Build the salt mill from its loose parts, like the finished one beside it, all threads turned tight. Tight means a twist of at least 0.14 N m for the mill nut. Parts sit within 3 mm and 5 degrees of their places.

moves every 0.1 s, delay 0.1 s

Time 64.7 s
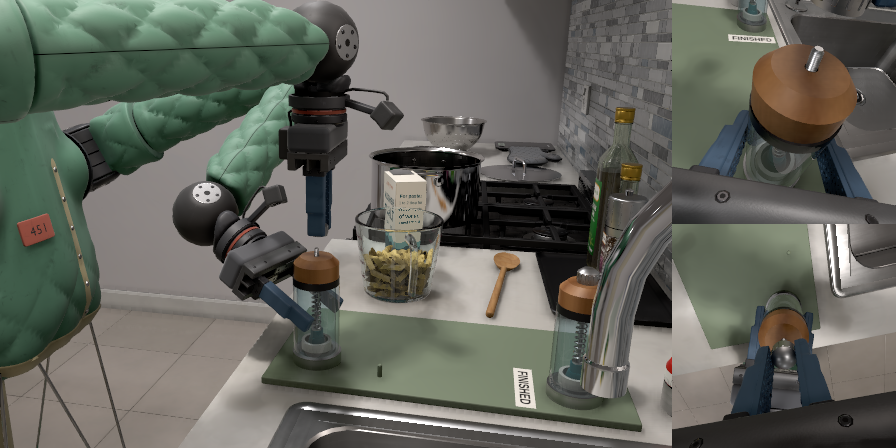C516 R495557433500600500480500402021e405507345 L497584432575547453446500416057e490504567

R498508502
R499506502
R499505502
R499502501
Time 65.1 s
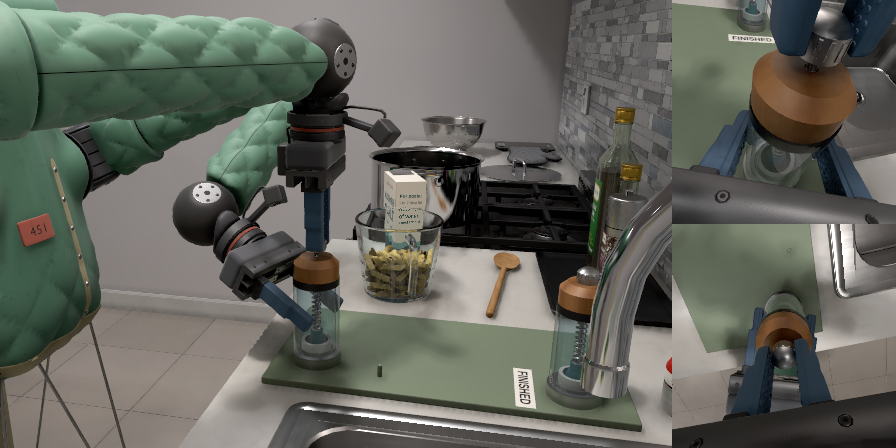C516 R495562433500600500480500402021e406509345 L497584432574547453446500416057e490504567

R499500501
hold
hold
R499499501500514500500e502496503
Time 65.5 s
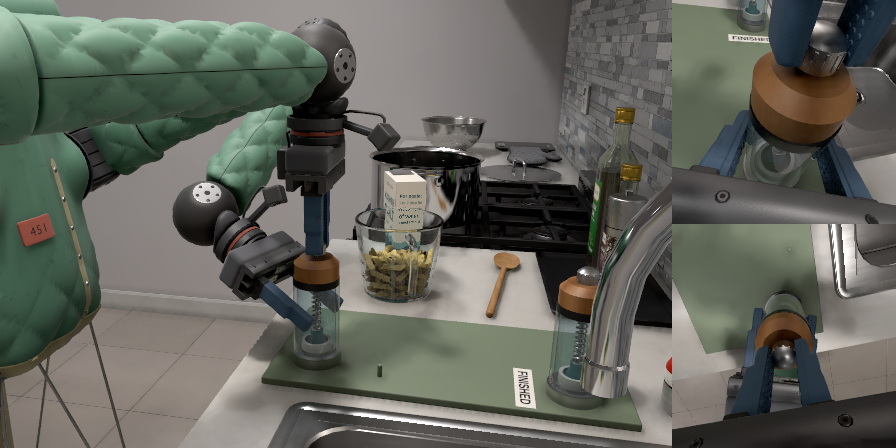C516 R495563433500600500480500402021e406510344 L497584432574547453446500416057e490504567

R499499501499529500500
R499500501499541500500
R500500501500550500500e501491505
R500500501500555500500
